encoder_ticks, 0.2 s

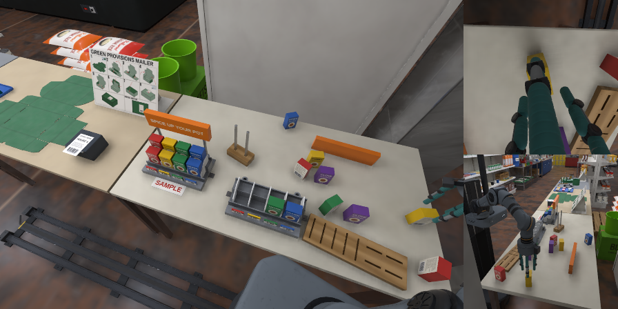R joints 51 -33 57 64 -19 70 -4, 614 -267 111, 0 0 -100, -54 -84 0, 62. Torso joints 791. Base. Camera 2 207 816, 50 31 -81, 52 -85 0
2630,1668,2696,2774,1830,2841,2003,62,791,0,0,2048

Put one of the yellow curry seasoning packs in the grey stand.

2631,1665,2701,2776,1833,2831,2010,62,791,0,0,2048
